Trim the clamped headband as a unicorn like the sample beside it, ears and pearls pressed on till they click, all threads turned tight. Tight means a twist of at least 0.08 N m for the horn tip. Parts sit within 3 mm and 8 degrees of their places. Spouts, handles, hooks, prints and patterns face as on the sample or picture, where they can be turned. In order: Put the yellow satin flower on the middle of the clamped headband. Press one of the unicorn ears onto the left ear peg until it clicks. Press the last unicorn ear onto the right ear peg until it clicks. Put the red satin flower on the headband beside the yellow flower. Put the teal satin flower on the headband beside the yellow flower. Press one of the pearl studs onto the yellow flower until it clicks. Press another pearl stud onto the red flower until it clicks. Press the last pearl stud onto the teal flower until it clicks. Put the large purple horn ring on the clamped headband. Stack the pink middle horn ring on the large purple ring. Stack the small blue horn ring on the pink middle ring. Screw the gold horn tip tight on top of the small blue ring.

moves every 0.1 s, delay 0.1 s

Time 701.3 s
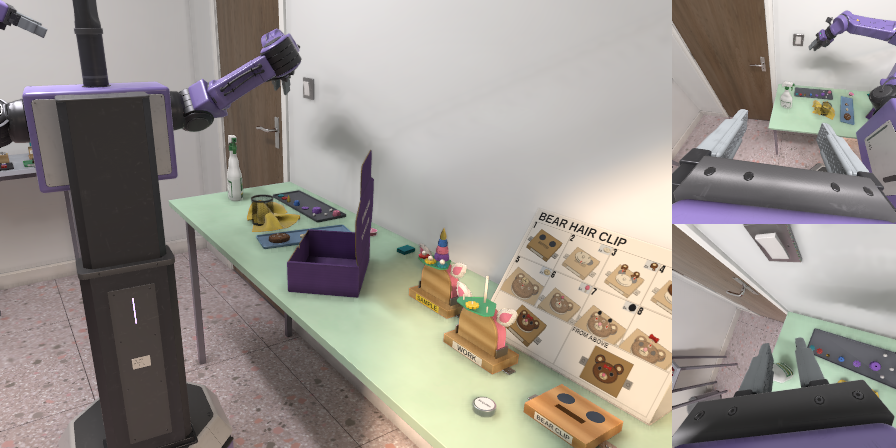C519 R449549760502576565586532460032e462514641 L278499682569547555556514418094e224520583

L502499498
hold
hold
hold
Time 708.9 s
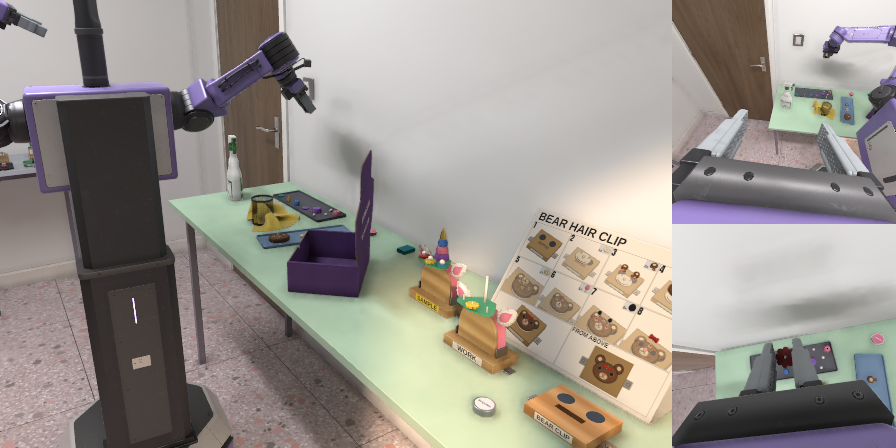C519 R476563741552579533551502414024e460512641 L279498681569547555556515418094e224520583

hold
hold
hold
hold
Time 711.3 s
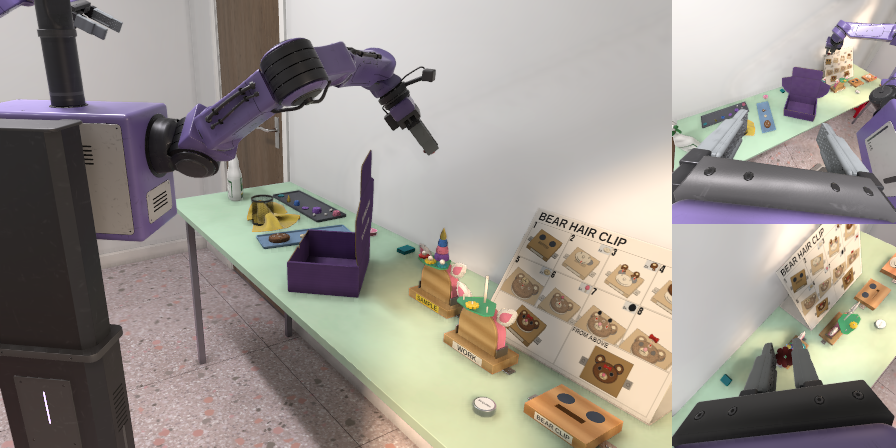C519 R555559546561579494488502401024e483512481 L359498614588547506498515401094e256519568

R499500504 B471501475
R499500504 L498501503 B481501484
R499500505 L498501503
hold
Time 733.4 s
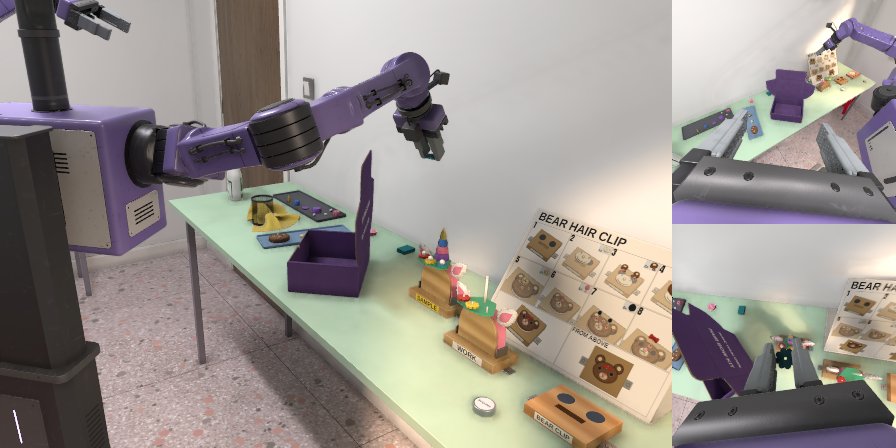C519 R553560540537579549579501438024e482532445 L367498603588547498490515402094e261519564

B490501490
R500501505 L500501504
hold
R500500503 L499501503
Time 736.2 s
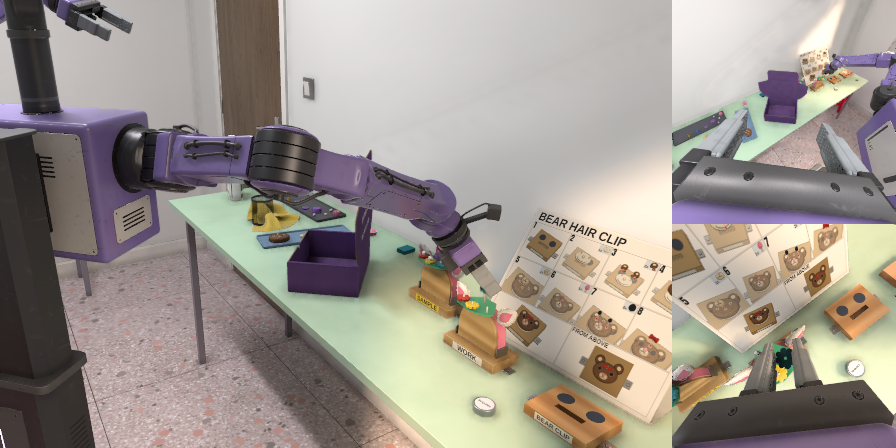C519 R577614490561579506508501400024e483540438 L370498597588547494486515402094e262520562

hold
R500502499
hold
hold
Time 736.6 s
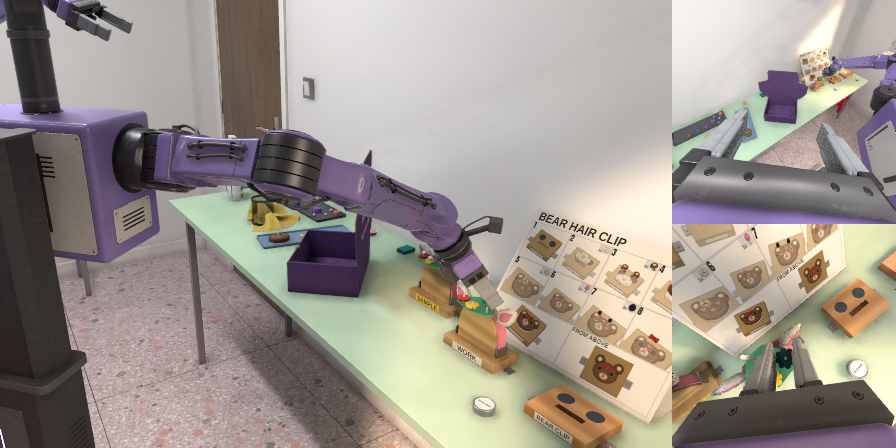C519 R579620488561579504504501400024e485541439 L370498597588547494486515402094e262520562

R499500500
R498501501499500501500
R498503501
R499504500
hold
R500502500
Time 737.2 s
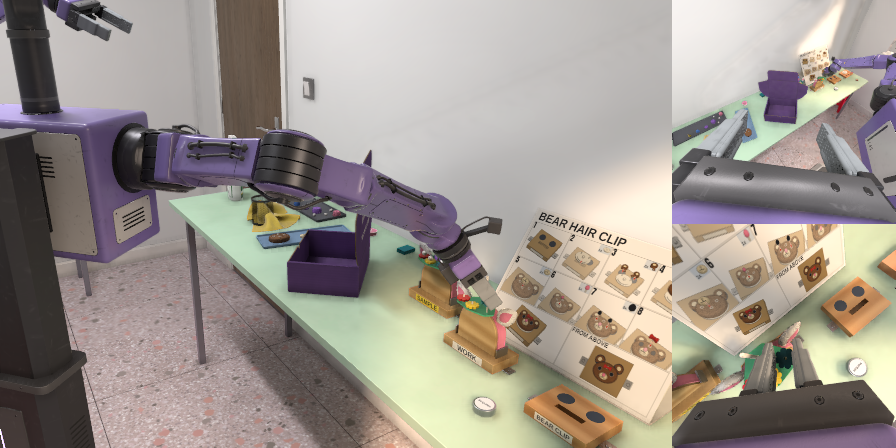C519 R578621488561579503504500400024e485541439 L370498597588547494486515402094e262520562

hold
hold
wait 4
R500502501
R500503501
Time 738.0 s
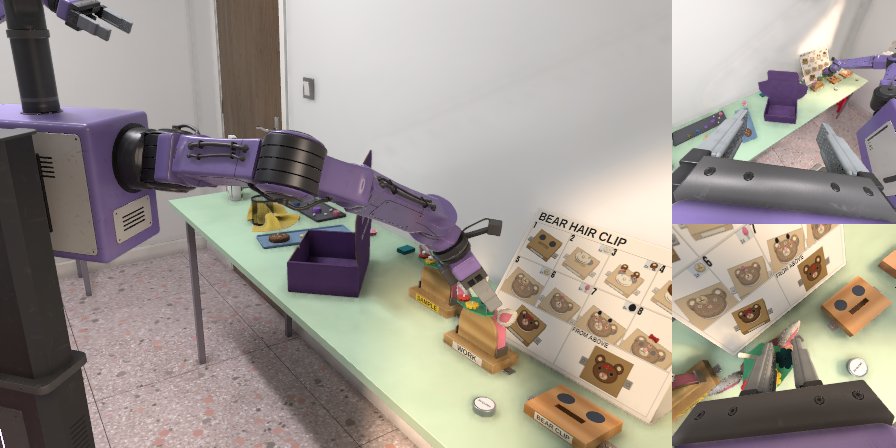C519 R578621488561579503504500400024e485542439 L370498596588547494486515402094e262520562

R500505501
R500505500
R499504500
hold
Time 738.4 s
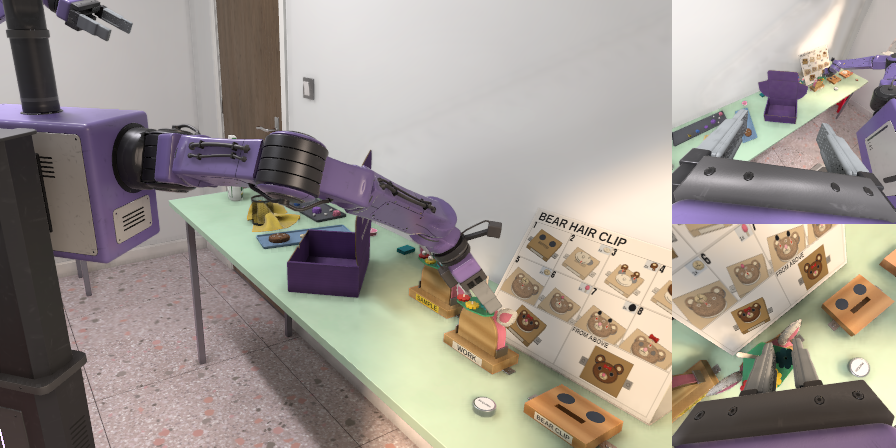C519 R578623488561579503504500400024e485542440 L370498596588547494486515402094e262520562

hold
R500500500
hold
hold
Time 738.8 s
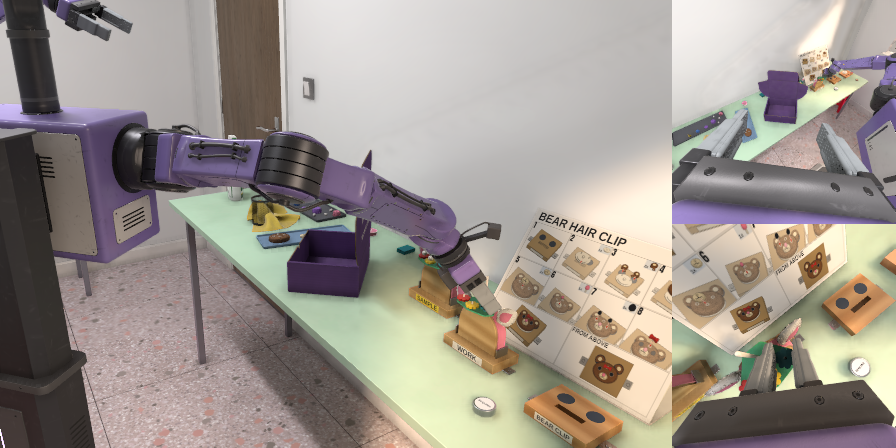C519 R578623488561579503505500400024e486542440 L370498596588547494486515402094e262520562

R500501500
R500502500
R500503500
hold
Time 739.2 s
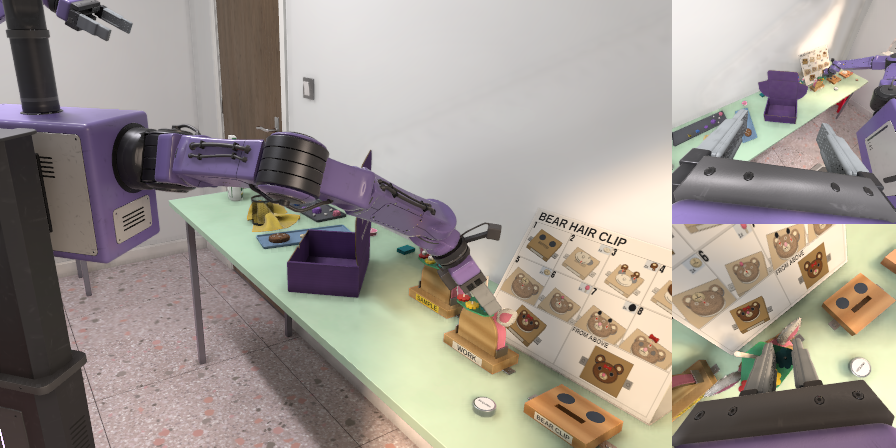C519 R578624488561579503505500400024e486542440 L370498596588547494486515402094e262520562

hold
hold
hold
R500499500500500500507
hold
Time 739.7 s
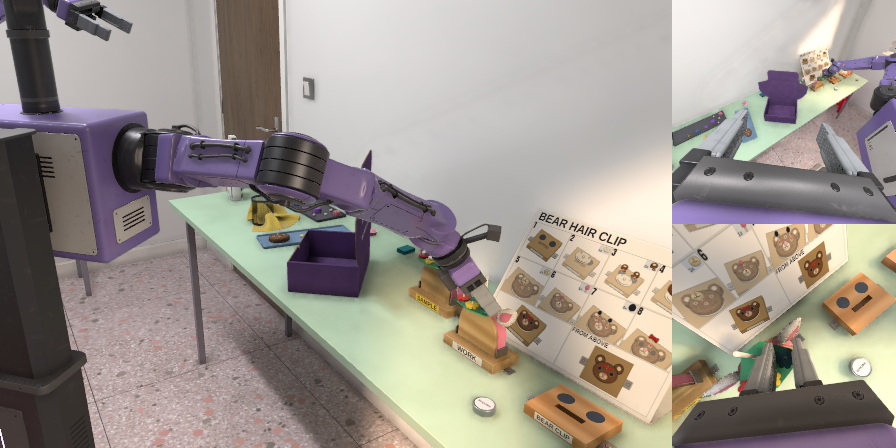C519 R578624488561579503504500400024e486543440 L370498596588547494486515402094e262520562

hold
hold
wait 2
R494493500
R488485500e492491492
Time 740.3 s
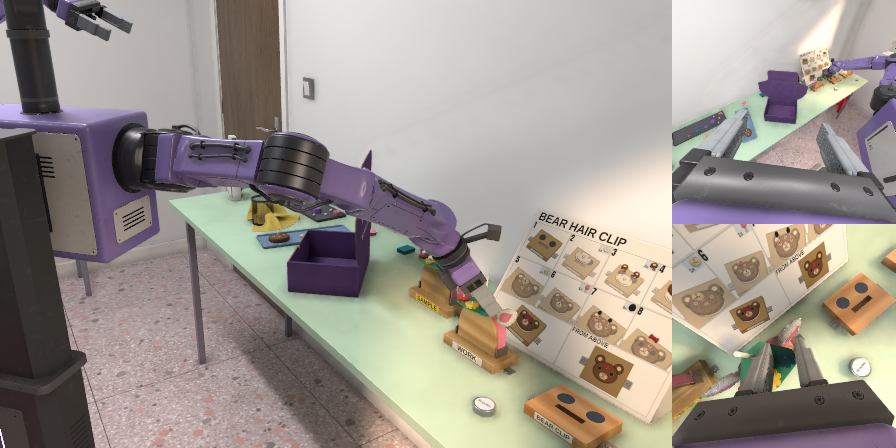C519 R578624488561579503505500400031e486543440 L370498596588547494486515402094e262520562

R482473501500502499500e487485488
R479462503500505499496e486483488
R480451509500509500500e489483492
R482444514500513500497e493481498
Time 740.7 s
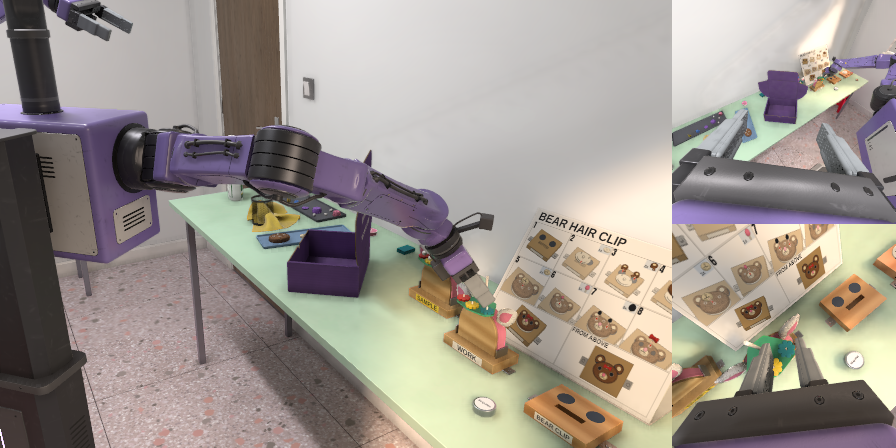C519 R574619488561579502503500400031e482539437 L370498596588547494486515402094e262520562

R485439518500516500500
R485437519500517500497
R485436520500518501500
R485436519500518501500e506481515
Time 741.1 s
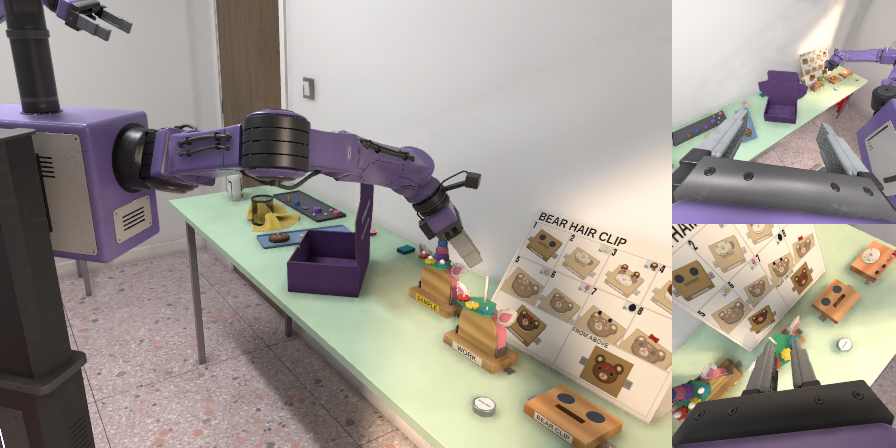C519 R569601492561579494489500401022e481533437 L369498596588547494486515402094e262520562

R485439519500517500500
R486444518500516500497
R489456515500513500500
R492468510500509500500
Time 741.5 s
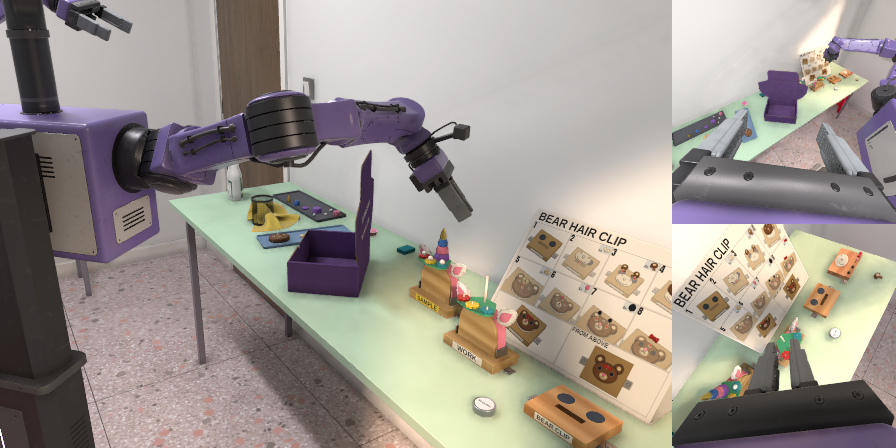C519 R563578499558579481468501405019e482527441 L369498596588547494486515402094e262520562

R496483505500505500500
R498492502
hold
hold
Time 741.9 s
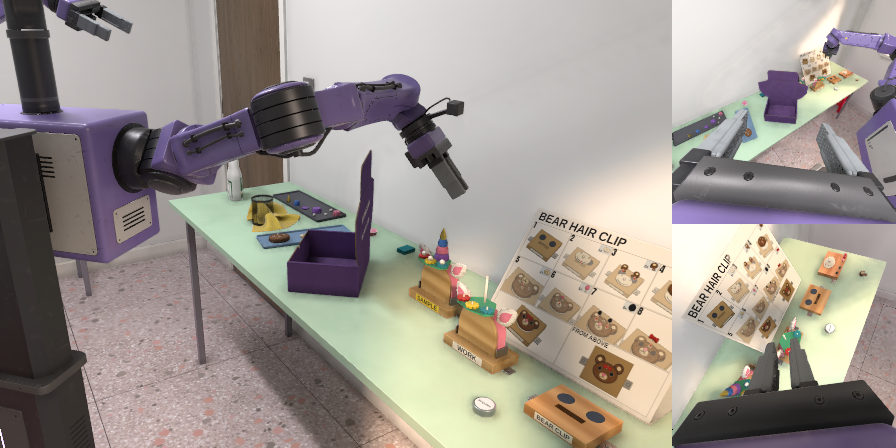C519 R561570502556579476461501408019e484525444 L370498596588547494486515402094e262520562

hold
B501500500
B505500505
B513500513
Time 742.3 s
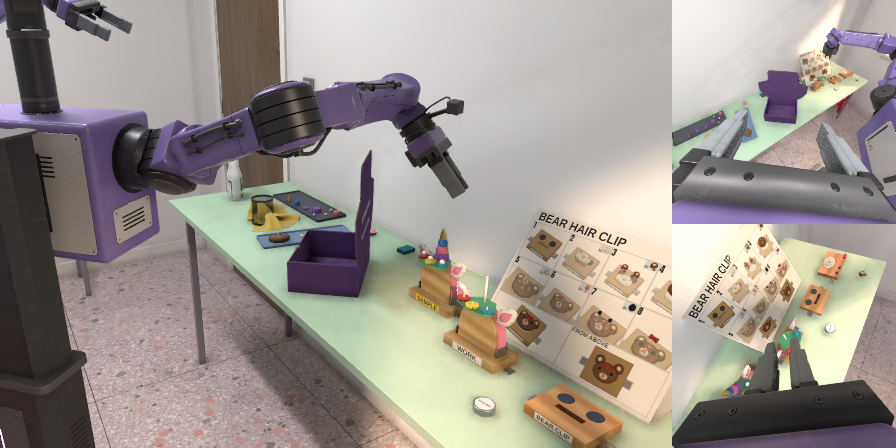C519 R561570502557579476461501408019e484525445 L369498597588547494486515402094e262520562

B523500522
R499500505 B533500526
B542501532
R500501504 L500501504 B550501542
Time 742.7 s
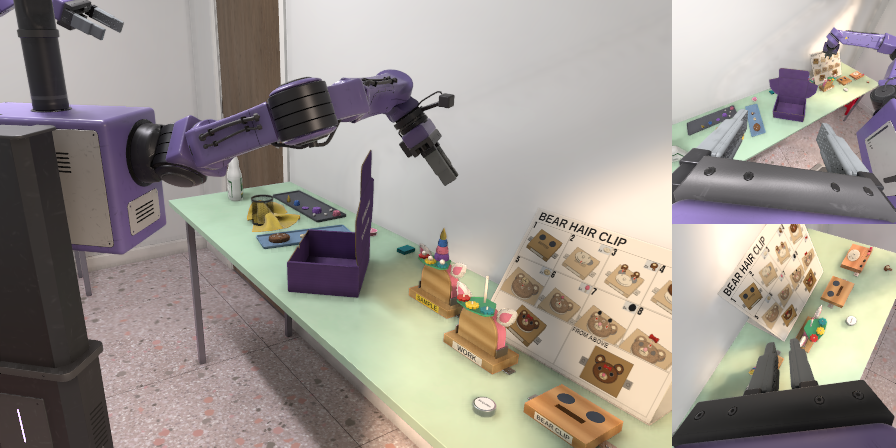C519 R561569529558579482469501405019e488525462 L361498606588547502495515401094e258520562

B557501550
R499499502 B562502557
B567502565
R498499503 L497501502 B571503571
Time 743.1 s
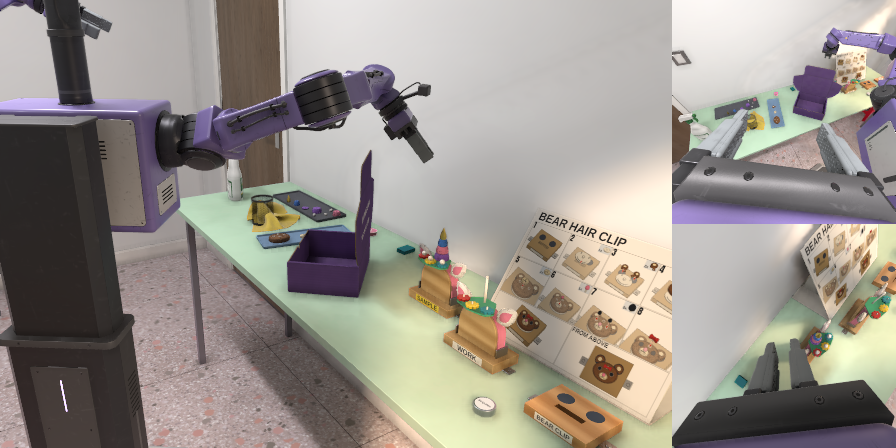C519 R555570584560579491485501401019e494525502 L346498627587547516511515402094e252520567

B573503574
B574504578
B574504577
B572504576
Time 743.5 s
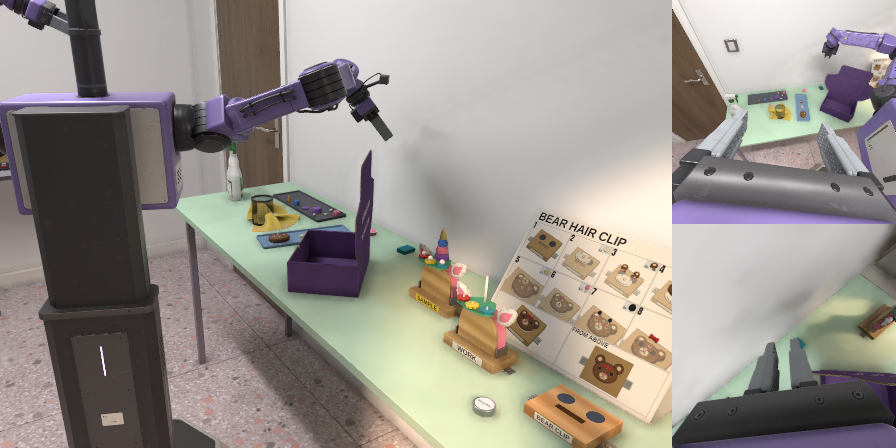C519 R534570651561579504506500400019e492525558 L321498650581547534531515406094e241520571

B569504573
B564504570
B559503563
B552502556
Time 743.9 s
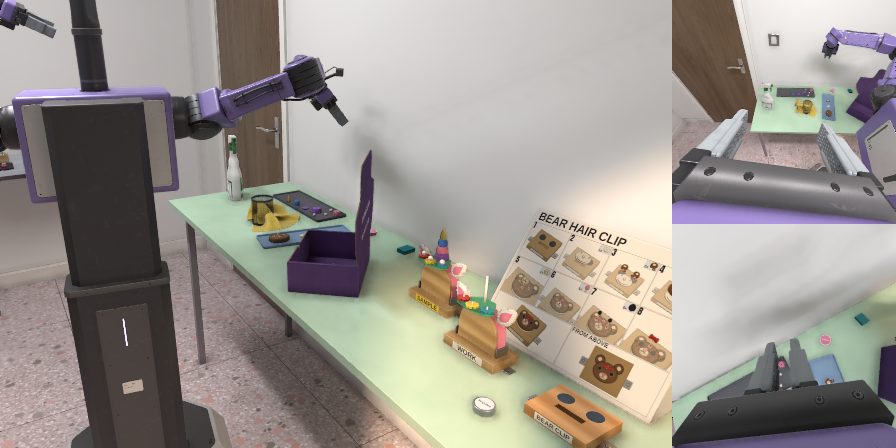C519 R501570710559579516526500403019e479525611 L292498665573547550549515414094e231520572

L501499497 B545502547
B537501540
R502499497 B528501530
B518500519
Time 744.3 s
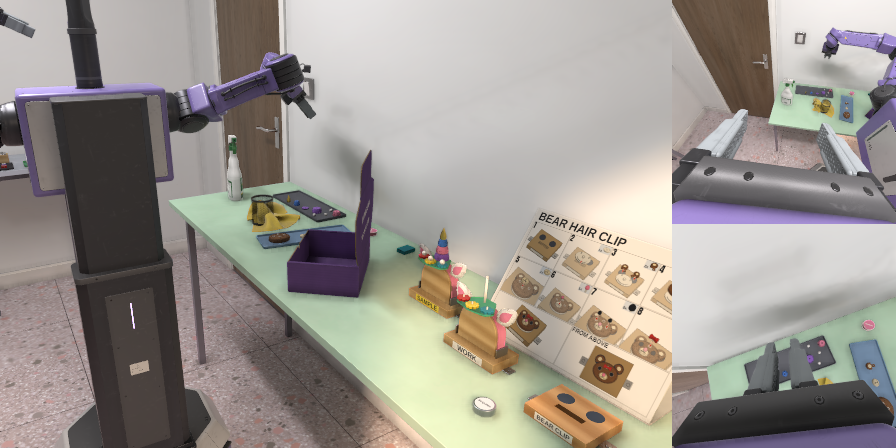C519 R475570742557579523538500407019e464525645 L273498672566547559560514421094e224520571

R503500497 L503499498
R504500496
hold
hold
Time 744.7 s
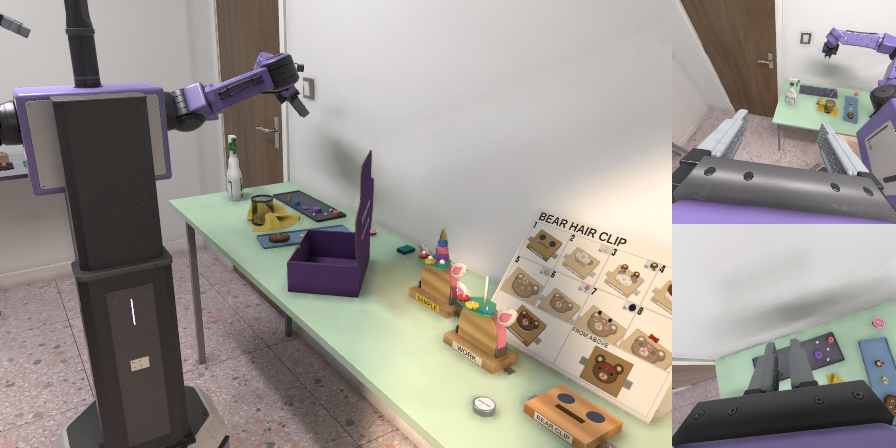C519 R471570747556579525540500408019e460525652 L270498673565547560561515422094e222520571

hold
hold
hold
hold
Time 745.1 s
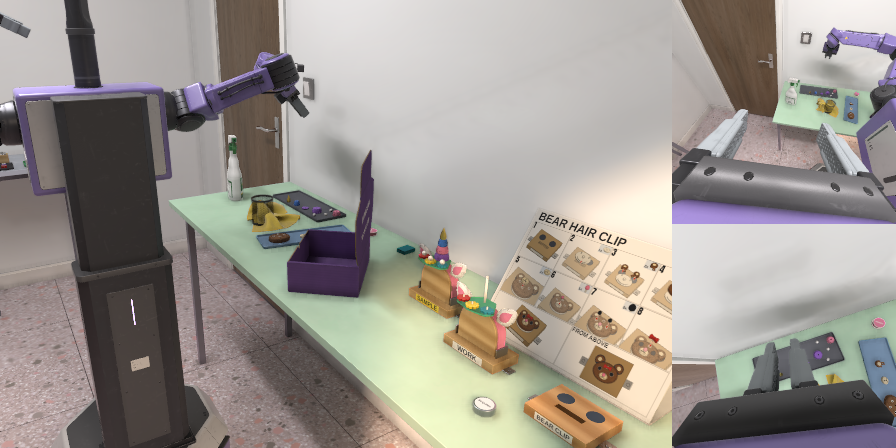C519 R470570747556579525540501408019e460525651 L270498672565547560562515423094e222520571

hold
hold
hold
R501508498
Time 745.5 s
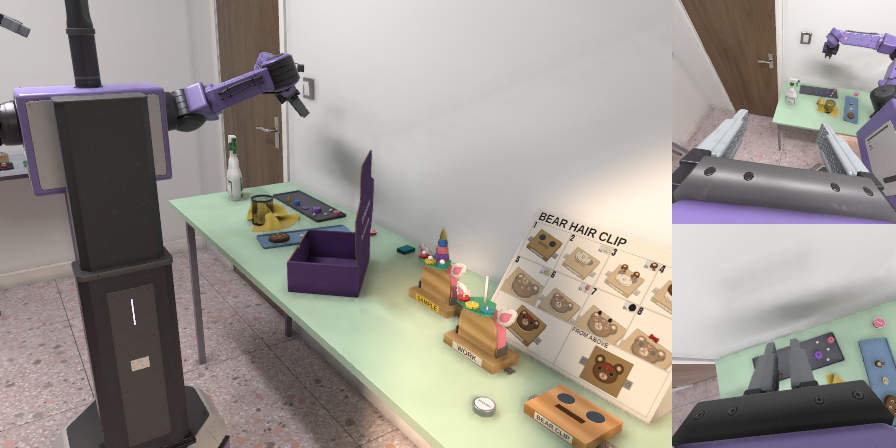C519 R470570747556579525540501408019e459525652 L270498672565547560562515423094e222520571

R504517495500501500500
R508531490500502500500
R510543486
R512554483500503500500e504508491
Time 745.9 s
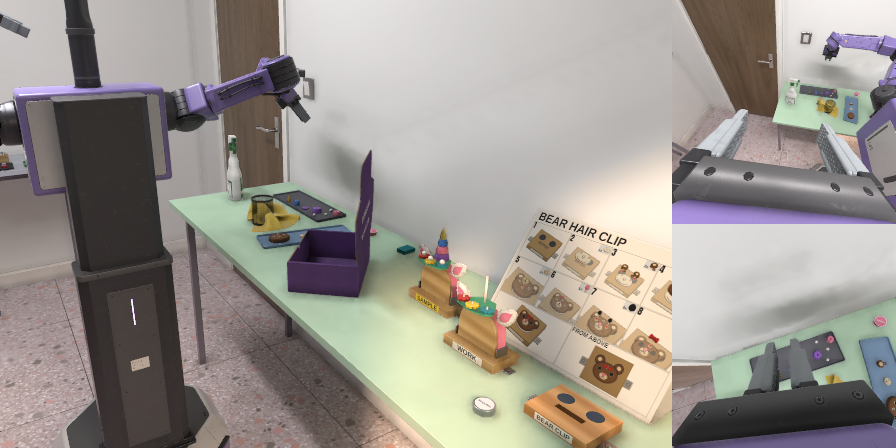C519 R471574746556579525539501408019e460526651 L270498672565547560562515423094e222520571

R513559481500503500500
R514561481500504500500
R514561480
R514562480500503500500e503511499
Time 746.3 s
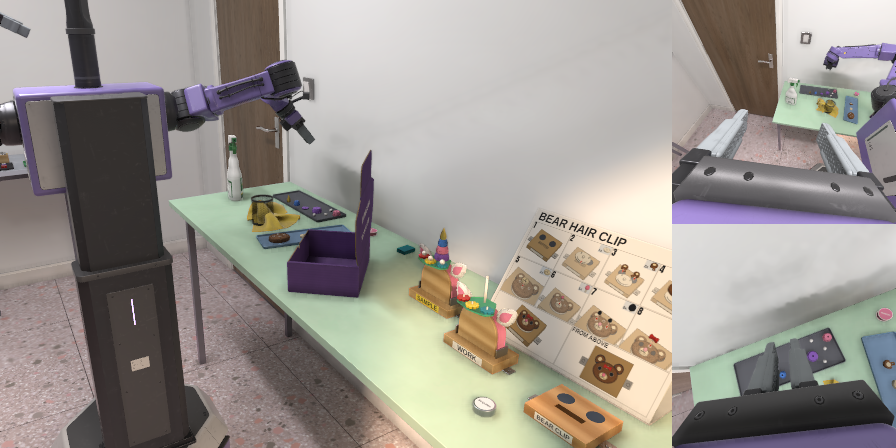C519 R476595739557579522535501407019e462530648 L270498672565547560562515423094e222520571

R513562480500503500500e503511501
R513562480500503500500e502511505
R513562481500503501500e502512508
R514562481500503501500
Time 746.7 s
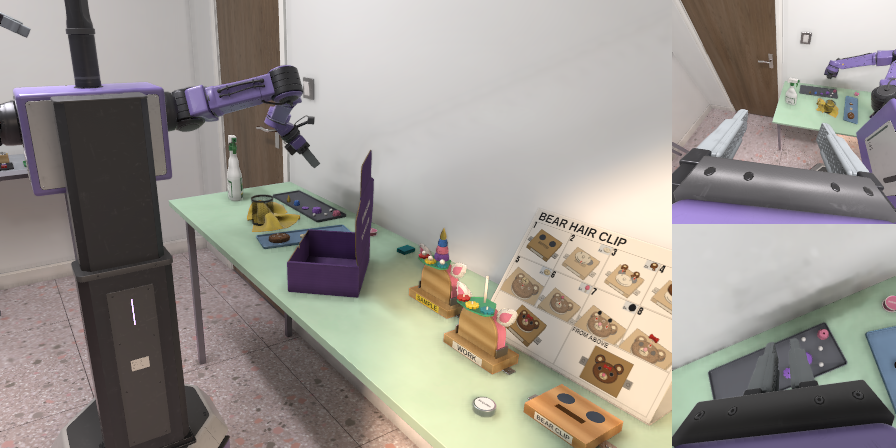C519 R481615733558579520532501405019e463533648 L270498672565547560562515423094e222520571

R514560481500503500500
R515556484500503500500
R515549488
R514538494500502500500
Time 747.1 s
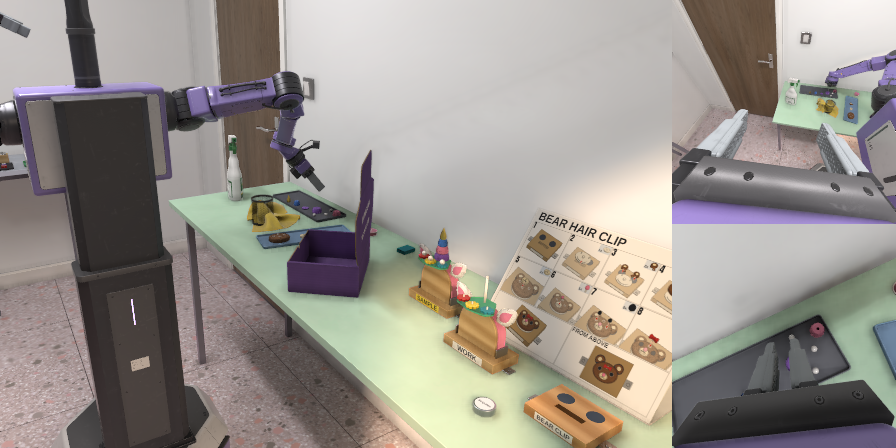C519 R486635727559579518529501404019e463538652 L270498672565547560562515423094e222520571

R512526498
R508514500
R504506500
hold
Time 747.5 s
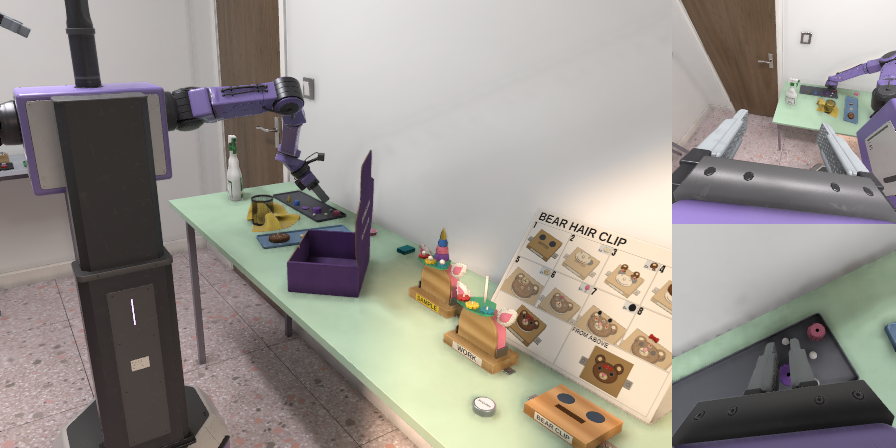C519 R490644726559579517528501404019e463543656 L270498672565547560562515423094e222520571

hold
hold
R505506501
R510513503
R515520504500499500500
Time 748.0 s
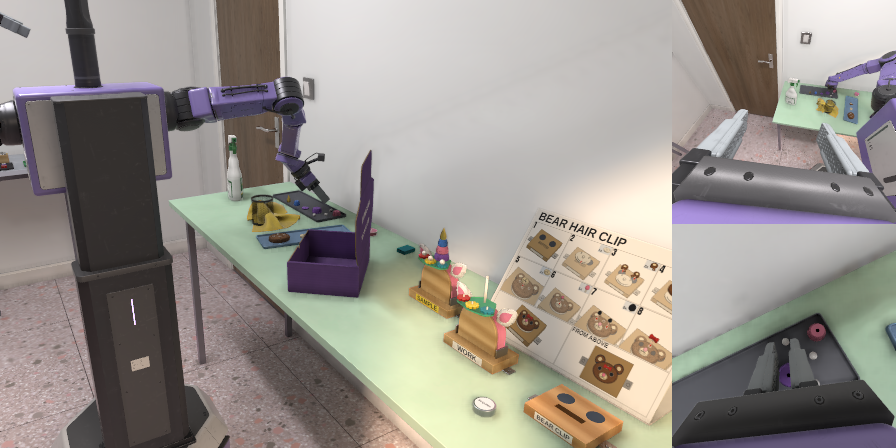C519 R490644726559579518528501404019e463543656 L270498672565547560562515423094e222520571

R517521505
R515519504
R511515503
hold
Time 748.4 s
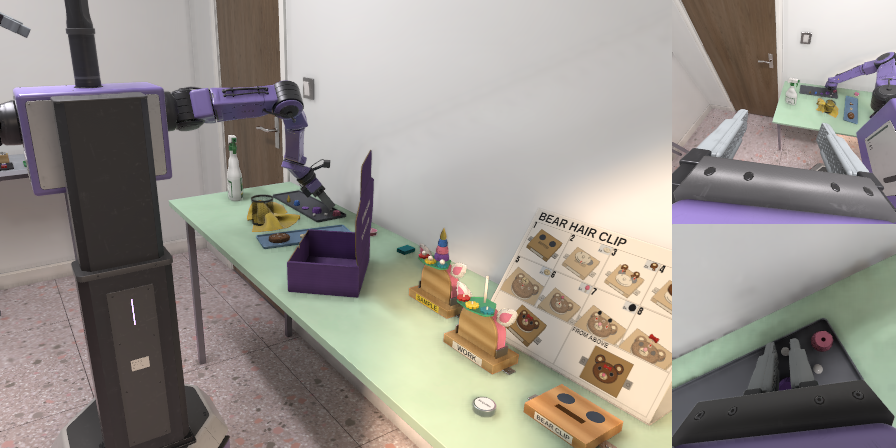C519 R495651728559579518528501404019e462546660 L270498672565547560562515423094e222520571

hold
hold
R501500500
hold
hold
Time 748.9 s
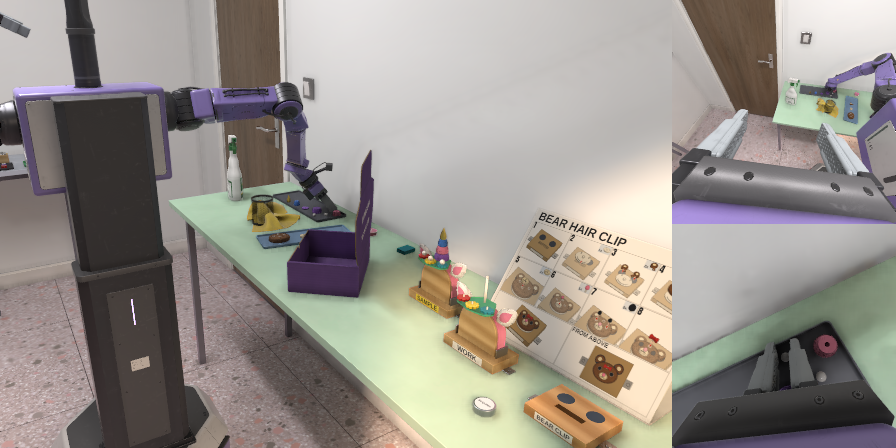C519 R496653728559579518528501404019e461547662 L270498672565547560562515423094e222520571

hold
R499500500500500500481
hold
hold
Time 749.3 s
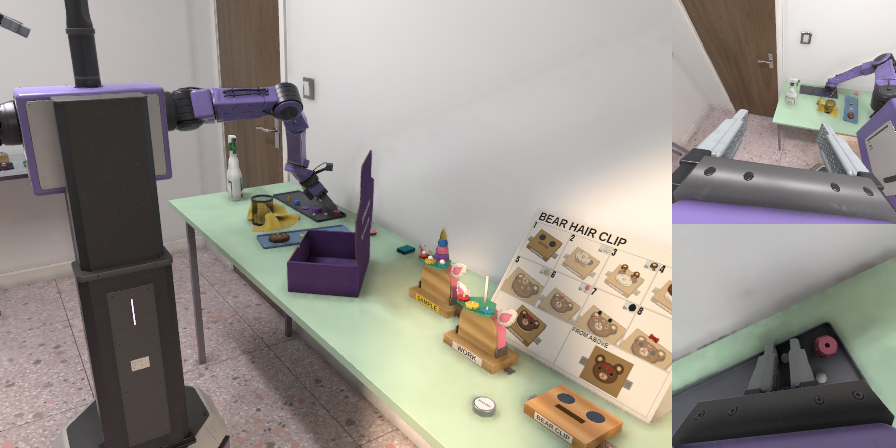C519 R497653728559579518528501404011e461547662 L270498672565547560562515423094e222520571

hold
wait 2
R500492500e500494498
R499482500
R497468501
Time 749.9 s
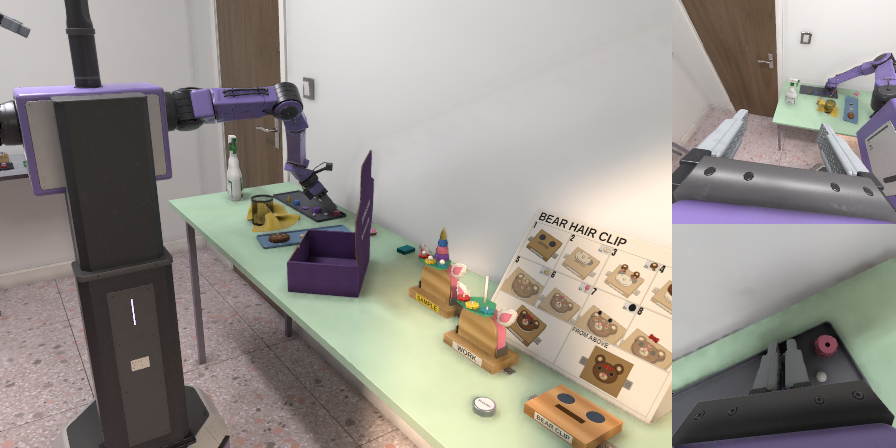C519 R496652728559579518529501404011e461547662 L270498672565547560562515423094e222520571

R494458503
R487449507
R481444511500499500500
R477441514e501481482
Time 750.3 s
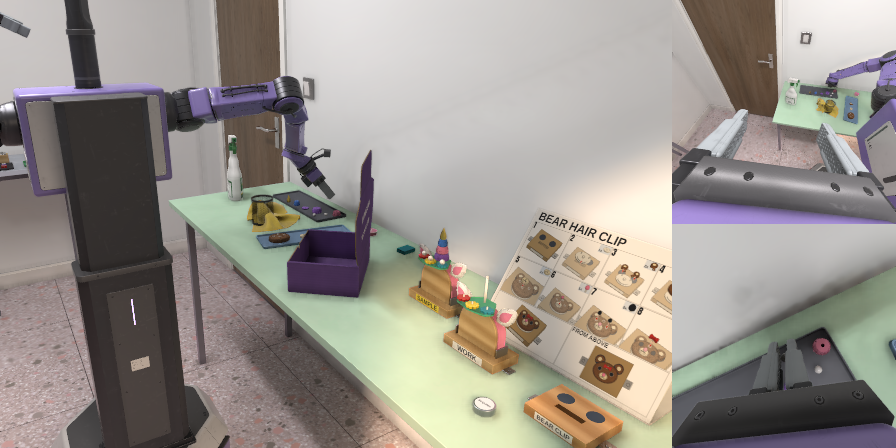C519 R495641729559579518529501404011e463542656 L270498672565547560562515423094e222520571

R475439515e499481488
R474439515
R473439514500499500500
R473439514
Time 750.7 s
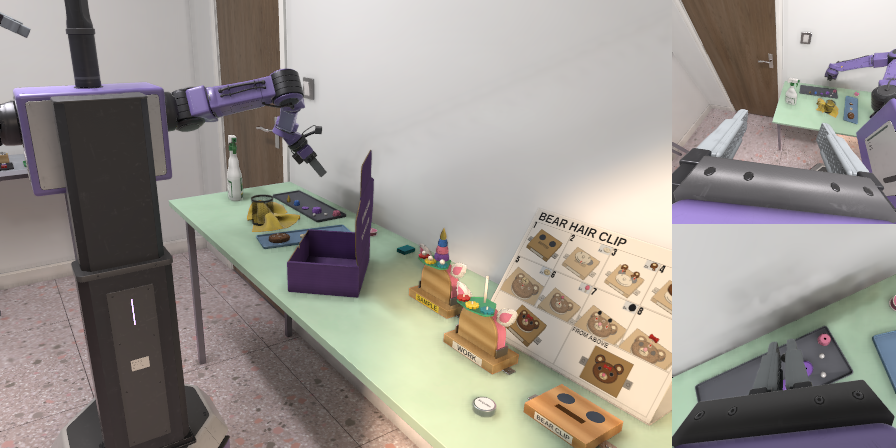C519 R486619734558579519530501404011e463536651 L270498672565547560562515423094e222520571

R474439515
R474440515500499500500e496486502
R474440515
R474440515
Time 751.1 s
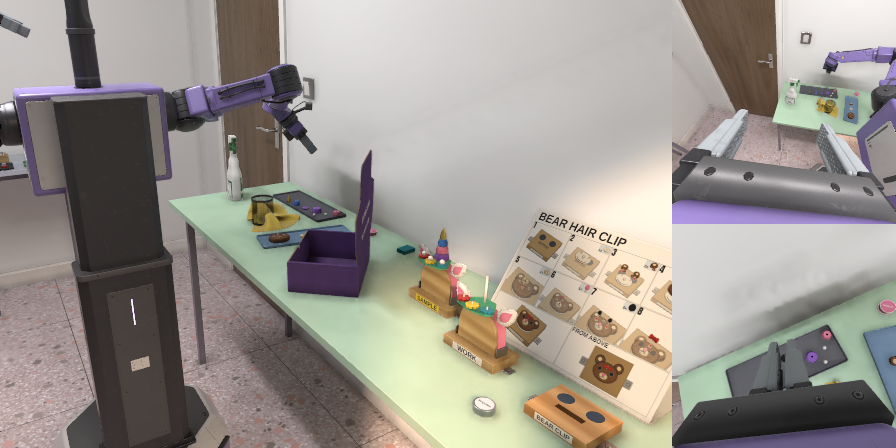C519 R477599739558579520531501405011e462532649 L270498672565547560562515423094e222520571

R474439515500499500500
R474439515
R474440514e493487514
R475443514500499500500e492486516
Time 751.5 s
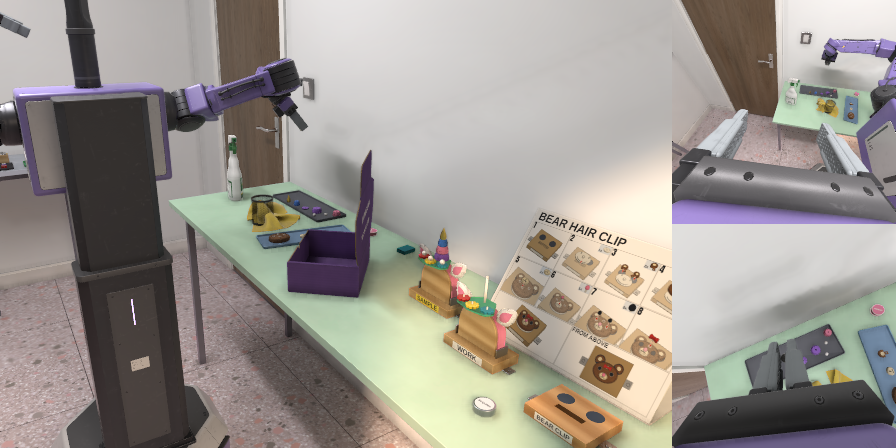C519 R469579744558579520532501405011e461529652 L270498672565547560562515423094e222520571

R477448513e491485516
R482459510500499500500
R487471507
R493484504
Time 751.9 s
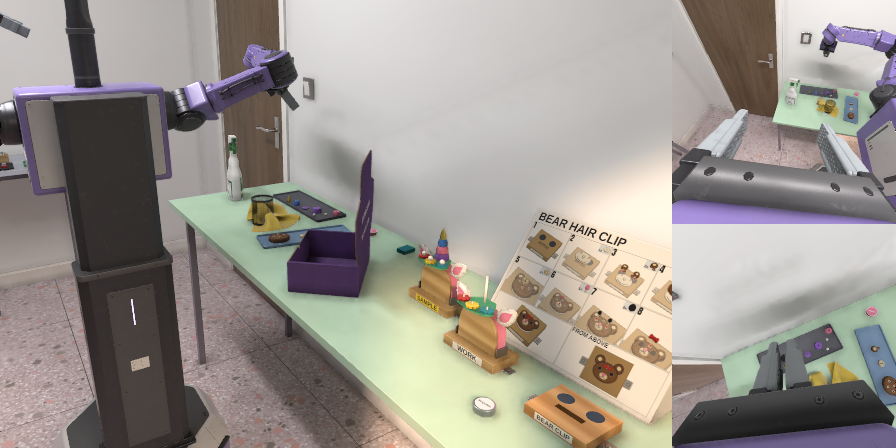C519 R462564747558579520532501405011e458524657 L270498672565547560562515423094e222520571

hold
R500498501
hold
hold
hold
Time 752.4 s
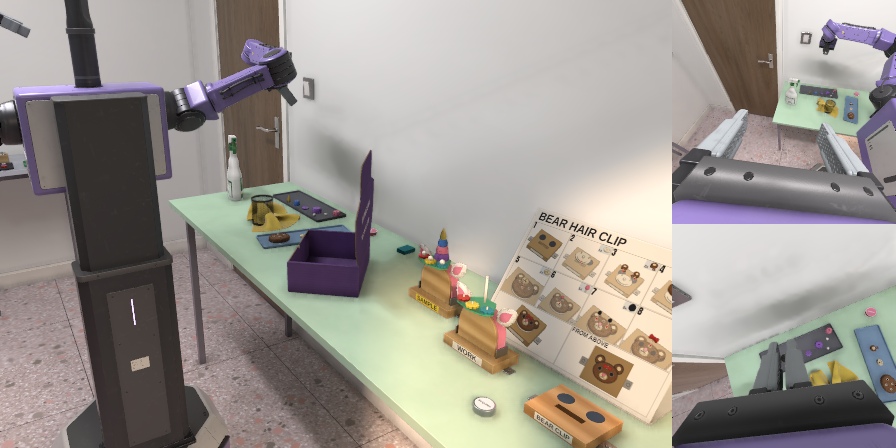C519 R460560748558579521533501406011e457523658 L270498672565547560562515423094e222520571

B498500498
B492500492
B482500482
B472501469
R504499495 L504498496 B463502457
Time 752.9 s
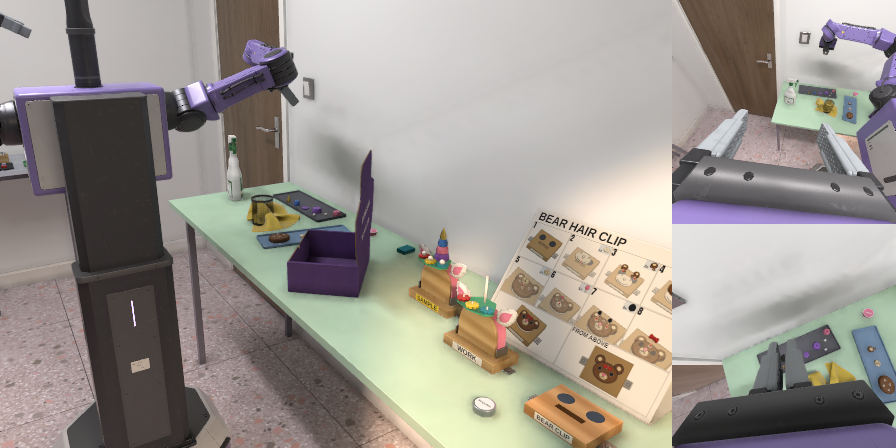C519 R463560745558579520531500405011e459523654 L272499672566547559560514422094e223520570

B454502448
B446503444
R501499498 L501499498 B440504437
B435505430
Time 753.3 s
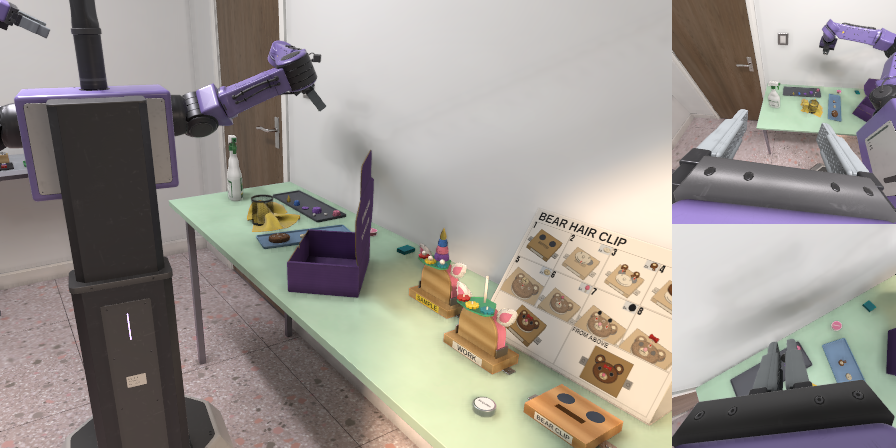C519 R491560713560579512519501402011e475523624 L292498665572547550550515415094e230519571

B431505427
L501499498 B427506425
R500499498 B425506424
B425506424
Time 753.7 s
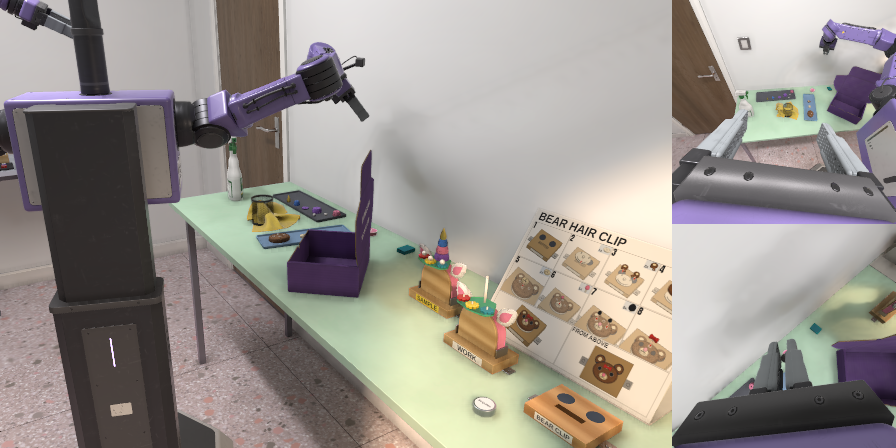C519 R525560657561579500499501400011e491523573 L321498650581547535532515406094e241519571

B427506427
B429506428
B432505433
B437504439
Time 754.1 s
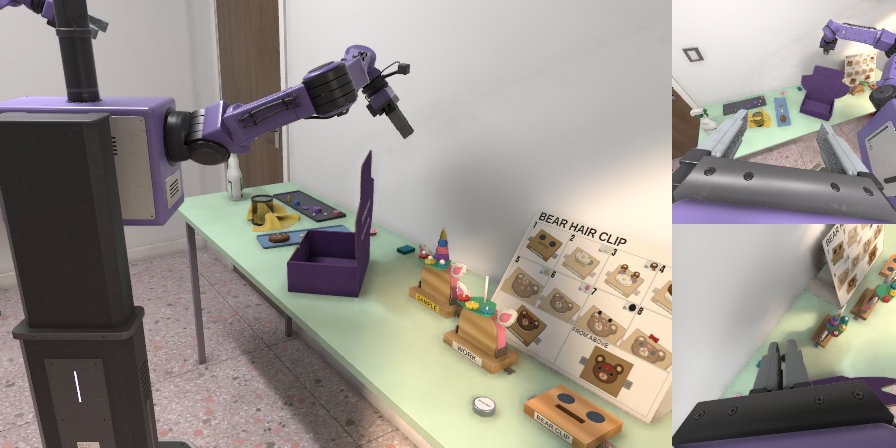C519 R549560590560579487477501403011e497523516 L347498628587547516511515402094e252519568

B444504445
R498499502 B451503451
L498501503 B459503460
R499500504 B468502470
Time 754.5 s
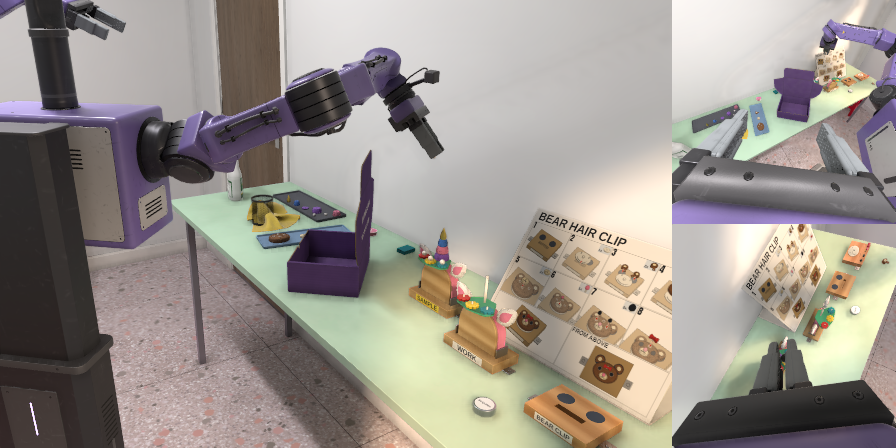C519 R556559536557579477461501408011e493523471 L364498606588547502494515401094e260519564

B477502478
B487501489
R499500505 L499501504
hold
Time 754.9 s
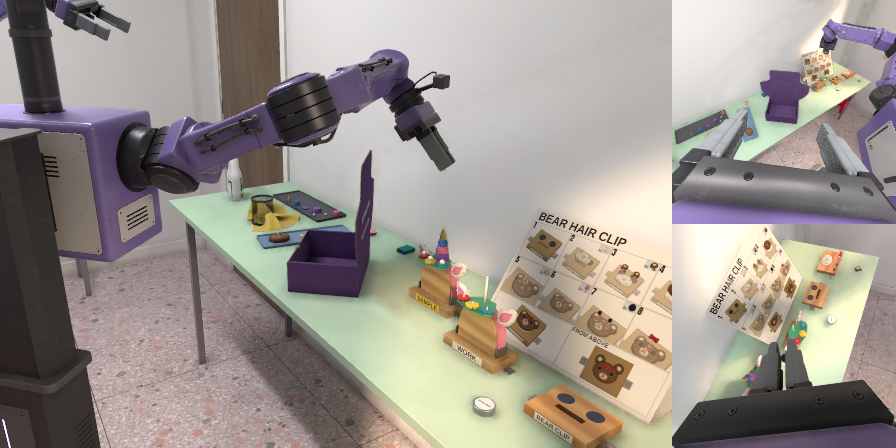C519 R556559513555579474455501411011e489523453 L369498596588547496488515402094e262519560

R500501504
hold
hold
hold
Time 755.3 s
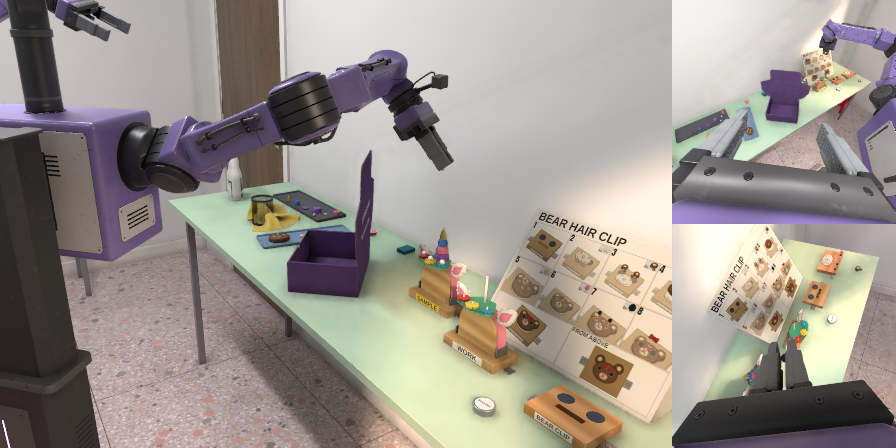C519 R556560515555579473455501411011e489523454 L368498598588547496488515402094e262519560

hold
hold
hold
hold
